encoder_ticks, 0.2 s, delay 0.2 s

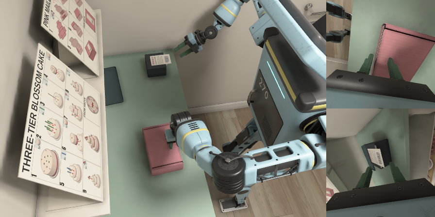R joints 43 102 -86 116 -53 -19 51, 343 -533 119, 81 4 -58, -58 -1 -82, 50. L joints 93 12 -111 88 83 -68 -5, 439 26 87, 7 1 -100, 99 12 7, 42. Torso joints 520. Base. Camera 558 560 1184, -6 -56 -83, -99 12 0
2532,3212,1067,3367,1446,1832,2629,50,3111,2185,781,3047,2997,1280,1992,42,520,0,0,2048

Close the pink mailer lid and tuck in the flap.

2533,3211,1067,3365,1444,1832,2631,50,3129,2170,828,2974,3077,1221,1907,42,520,0,0,2048
